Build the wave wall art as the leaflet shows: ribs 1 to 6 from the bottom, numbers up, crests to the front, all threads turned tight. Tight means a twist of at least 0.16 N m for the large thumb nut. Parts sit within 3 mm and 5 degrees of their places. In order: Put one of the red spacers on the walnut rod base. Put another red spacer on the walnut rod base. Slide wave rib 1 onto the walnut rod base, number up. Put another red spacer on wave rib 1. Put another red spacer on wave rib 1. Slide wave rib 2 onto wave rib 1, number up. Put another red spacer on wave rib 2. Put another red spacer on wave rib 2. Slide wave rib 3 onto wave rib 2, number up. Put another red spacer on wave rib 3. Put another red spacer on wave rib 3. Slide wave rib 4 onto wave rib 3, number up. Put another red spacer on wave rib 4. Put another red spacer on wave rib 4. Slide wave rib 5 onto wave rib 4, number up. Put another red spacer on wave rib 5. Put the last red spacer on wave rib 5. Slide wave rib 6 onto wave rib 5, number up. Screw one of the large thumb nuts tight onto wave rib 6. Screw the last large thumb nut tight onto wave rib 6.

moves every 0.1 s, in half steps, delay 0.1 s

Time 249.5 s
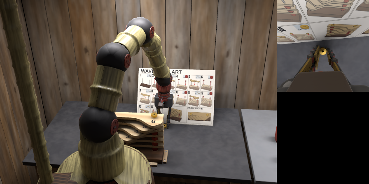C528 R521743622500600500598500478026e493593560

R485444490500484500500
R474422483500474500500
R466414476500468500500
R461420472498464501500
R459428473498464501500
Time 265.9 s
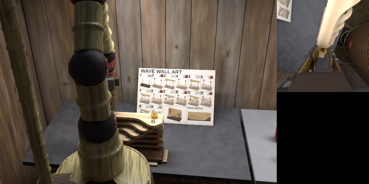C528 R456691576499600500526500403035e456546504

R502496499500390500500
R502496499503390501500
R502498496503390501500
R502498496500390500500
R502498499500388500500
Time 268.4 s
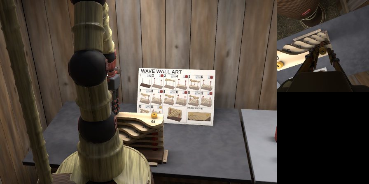C528 R456691576499600500411499545035e456546504

hold
hold
hold
hold
hold
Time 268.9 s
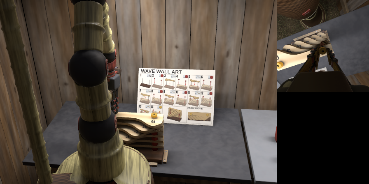C528 R456691576499600500411499545026e456546504

hold
hold
R501498497500516500500
R501498497500538500500
R501498497499568498500
R499498498499596498500
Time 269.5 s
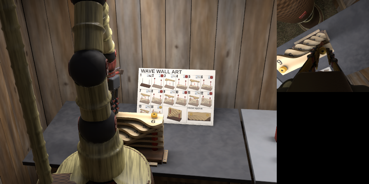C528 R456691576499600500422499562026e456546504

R499498498500608500500
R499498498498610501500
R499498498498612501500
R499498498498612501500
R499498498498612501500
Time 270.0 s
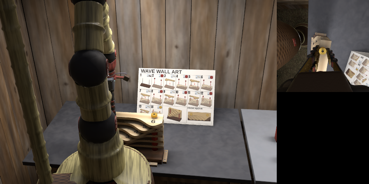C528 R457691576499600501511499599026e456546503

R497498499498612501500
R497498499498610501500
R498498501498610501500
R498498501498612501500
R498498501498612501500
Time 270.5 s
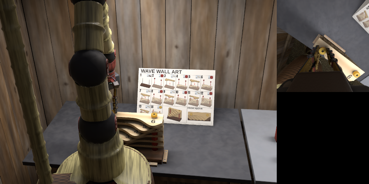C528 R457691576500600500591500541026e456546504

R498498501498612501500
R498498501501612502500
R498498501501612502500
R500498500500612500500
R500498500500610500500
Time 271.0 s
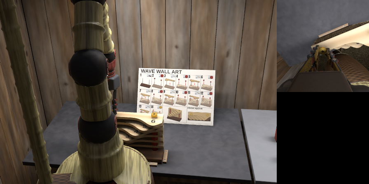C528 R457691576500600500575500434026e456546504

R500498500501610502500
R500498500500612500500
R500498500500612500500
R500498500500612500500
R502498499500612500500
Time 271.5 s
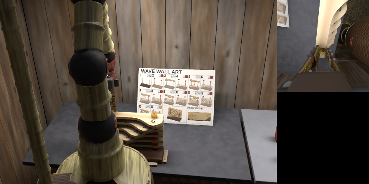C528 R456691576500600500491500400026e456546504

R502498499500610500500
R502498499500610500500
R502498499498606501500
R502498499498594501510
R502498499498558501509
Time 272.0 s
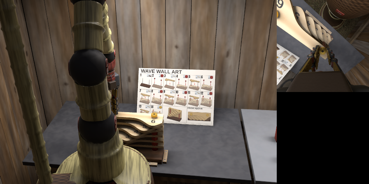C528 R456691576500600500411500454026e456546504

hold
hold
hold
hold
R502496496500498500500
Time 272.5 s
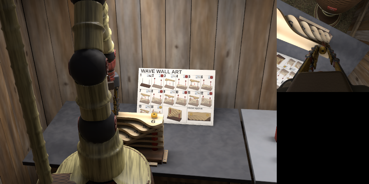C528 R456691576499600500405499470035e456546505

R502496496500484500500
R501498497501464502500
R501498497501432502500
R503498498502404499500
R502496499502392499500
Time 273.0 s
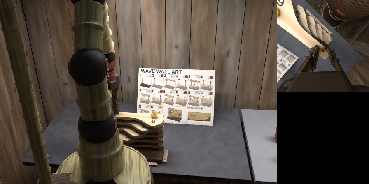C528 R456691576499600500423499437035e456546504

R501496497501390502500
R501496497501390502500
R503498498501390502500
R503498498500388500500
R503498498500388500500
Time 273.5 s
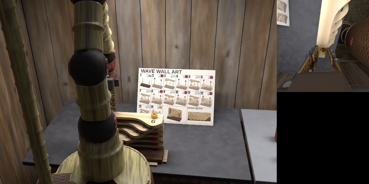C528 R456691576499600500515500401035e456546504

R501498497503390501500
R501496497503390501500
R501496497500390500500
R502496499500390500500
R502498499501390502500
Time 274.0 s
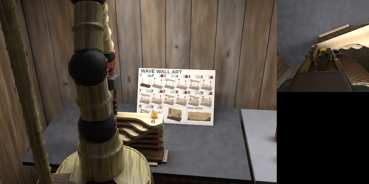C528 R456691576500600500593500463035e456546504

R503498498501388502500
R503498498503388501500
R502496499503390501500
R501496497502390499500
R501498497502390499500
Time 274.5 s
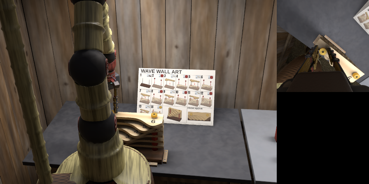C528 R456691576499600500579501561035e456546504

R501498497500390500500
R503496498500388500500
R503496498501388502500
R502498499501390502500
R502498499503390501500
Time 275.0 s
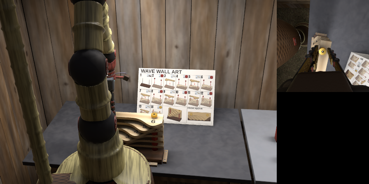C528 R456691576499600500487500599035e456546504

R501498497503390501500
R502496496503396501500
R501496497500408500500
R502496499500444500500
R502498499500480500500
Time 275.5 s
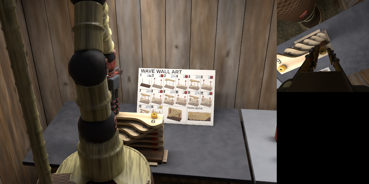C528 R456691576499600500413499549035e456546504

hold
R502498496500500500483
hold
hold
hold
hold
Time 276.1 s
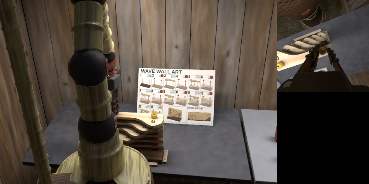C528 R456691576499600500411499546028e456546504

hold
hold
hold
hold
hold
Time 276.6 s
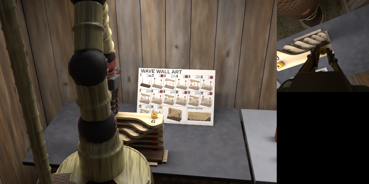C528 R456691576499600500411500546026e456546504

hold
hold
R502496499
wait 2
R503496498500516500500
R503496498500538500500
R503496498500568500500
R502496499500596500500
R502496499500608500500
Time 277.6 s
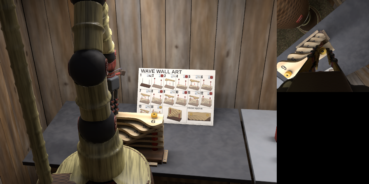C528 R456691576499600500435499576026e456546504

R502496499500610500500
R502496499498612501500
R502496499497612499500
R502496499497610499500
R501496497498610501500
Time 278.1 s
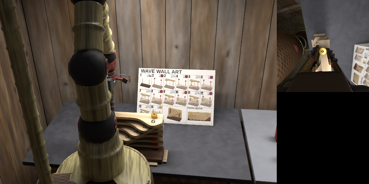C528 R457691576499600500532500595026e456546504

R501496497498612501500
R500496500498612501500
R500496500498610501500
R500496500498610501500
R500496500498612501500
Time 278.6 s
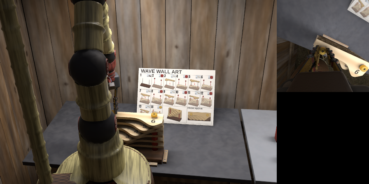C528 R457691576500600500599500510026e456546504

R499496498498612501500
R501496497500610500500
R501496497500610500500
R502496499500612500500
R502496499498612501500
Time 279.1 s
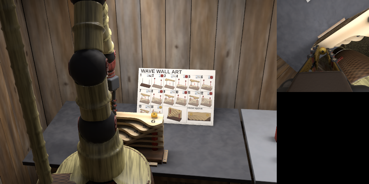C528 R457691576500600500567500426026e456546504

R502496499498612501500
R502496499500610500500
R502496499500610500500
R502496499500610500500
R502496499500612500500
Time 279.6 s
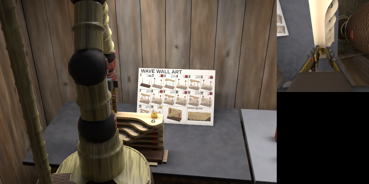C528 R456691576499600500470500405026e456546505

R503496498500610500500
R503496498498604501500
R503496498498590501510
R503496498498554501509
R503496498500520500500
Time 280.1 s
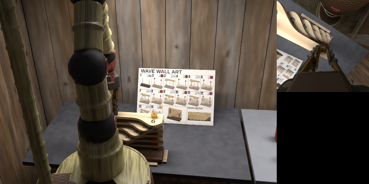C528 R456691576499600500405499468026e456546505

hold
hold
hold
R501498497498496501500
R500498496500482500500
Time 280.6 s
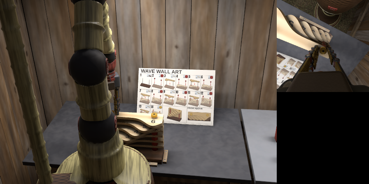C528 R457691576499600500405499469036e456546504

R501498497500464500500
R502498496500432500500
R503498498501404502500
R502498496501392502500
R501496497501390502500
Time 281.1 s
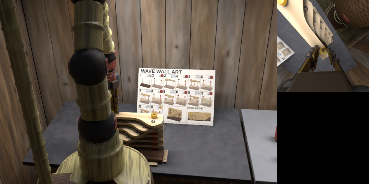C528 R457691576499600500446499416035e456546505

R501496497503390501500
R502498499503390501500
R503498498500388500500
R502496499500388500500
R502496499500390500500
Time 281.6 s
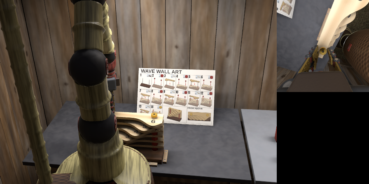C528 R457691576499600500536500407035e456546505

R502498496503390501500
R502498496503390501500
R502496496500390500500
R502496499500388500500
R502498499501388502500
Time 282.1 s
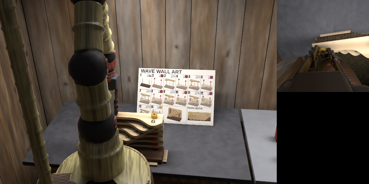C528 R457691576500600500599500484035e456546504

R502498499501390502500
R502498499503390501500
R501498497502390499500
R502496496502390499500
R502496499501388502500
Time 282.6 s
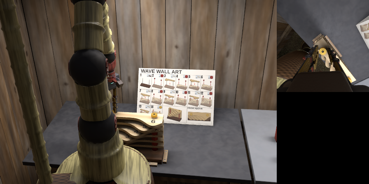C528 R456691576499600500564500577035e456546504

R502496499501388502500
R502498499502390499500
R501498497502390499500
R501498497501390502500
R503496498501390502500
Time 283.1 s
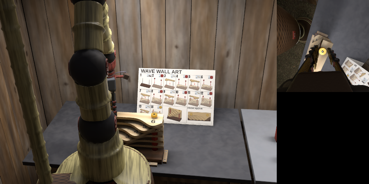C528 R456691576499600500456500590035e456546504

R503496498503396501500
R501496497502408499500
R501498497500444500500
R502498499500480500500
hold
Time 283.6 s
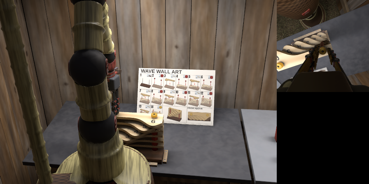C528 R456691576499600500411499545035e456546504

R502496496500500500483
hold
hold
hold
R502498499
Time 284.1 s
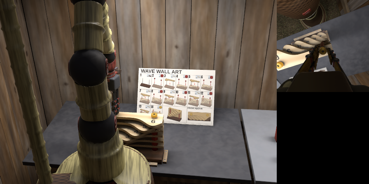C528 R457691576499600500411500545030e456546504

hold
hold
hold
hold
hold
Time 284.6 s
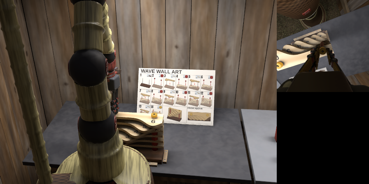C528 R456691576499600500411499545026e456546504

R503498498500516500500
R502496499500538500500
R502496499500568500500
R502496499500594500500
R502496499500606500500
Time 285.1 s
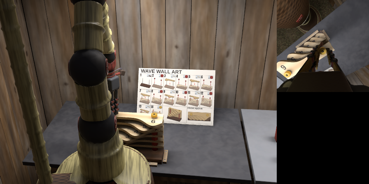C528 R456691576499600500434499575026e456546504

R502498499500608500500
R502498499498608501500
R501498497498608501500
R501498497497608499500
R501498497497608499500
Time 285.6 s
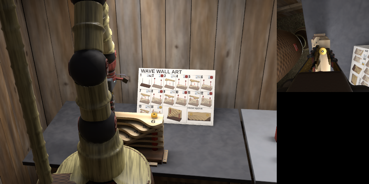C528 R457691576499600501528499596026e456546504

R501496497498608501500
R501496497498608501500
R500496500498608501500
R500496500498608501500
R500496500498608501500
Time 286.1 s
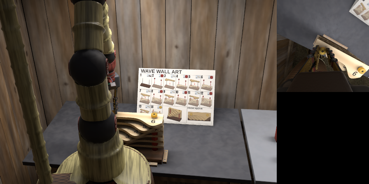C528 R457691576500600500596500527026e456546504

R500496500498610501500
R500496500500610500500
R500496500500608500500
R500496500500608500500
R500496500500606500500
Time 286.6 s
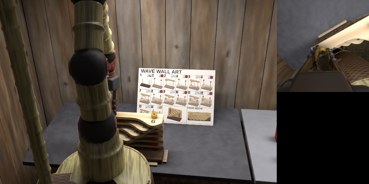C528 R457691576500600500574500432026e456546505

R500496500500588500500
R500496500500566500500
R502496499500546500500
R502496499500534500500
R502496499500528500500
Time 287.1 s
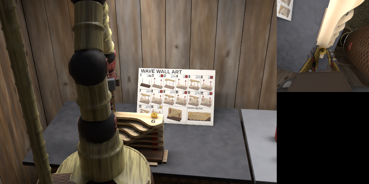C528 R456691576500600500514500401026e456546504

R502496499500528500500
R502496499500528500500
R502496499500526500500
R502498499500498500500
hold
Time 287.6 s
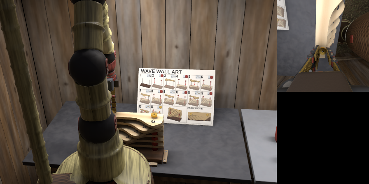C528 R456691576500600500497500400026e456546504

R502498499500494500490
hold
hold
R502498499500498500520
hold
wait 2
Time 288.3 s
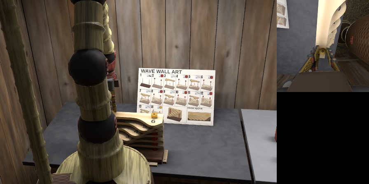C528 R456691576500600500499500400026e456546505

hold
hold
R502496495
R502486496
R503470501500500500524
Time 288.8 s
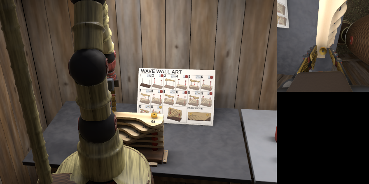C528 R456691576500600500500500400046e456546504

R501446511
R501420522
R502408531
R503408537500500500500
R502426536
